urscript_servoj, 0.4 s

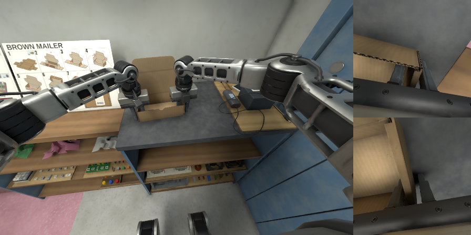R joints 87 16 -98 63 -89 80 -141, 550 -94 836, 0 0 -100, 13 -99 0, 26. L joints 76 21 -79 70 -105 91 -124, 533 106 836, 0 0 -100, -13 99 0, 26. Torso joints 360. Base. Camera 120 -10 1234, 69 -9 -72, -13 -99 0
servoj([1.5129, 0.2874, -1.7175, 1.1028, -1.5491, 1.3987, -2.4562]) # right
rq_move(195) # right
servoj([1.3184, 0.3604, -1.3784, 1.2299, -1.8264, 1.5839, -2.1649]) # left
rq_move(194) # left
set_torso([0.360])
set_base([0.000, 0.000, 0.0000])

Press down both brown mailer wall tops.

servoj([1.5634, 0.2750, -1.6927, 1.0742, -1.5203, 1.4566, -2.4771]) # right
servoj([1.3750, 0.3547, -1.3582, 1.2171, -1.7929, 1.6374, -2.1746]) # left
set_base([0.000, 0.000, -0.0001])
